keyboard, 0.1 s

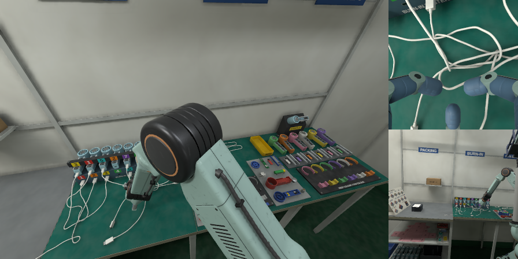R -272 661 391, -38 83 41, 81 51 -30, 28, tips 0 -22 133, 19 11 133, -19 11 132. Base. Camera 731, 0 59 81, 100 0 0

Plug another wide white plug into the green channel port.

> a5 r1 s17 k2 q8 l1
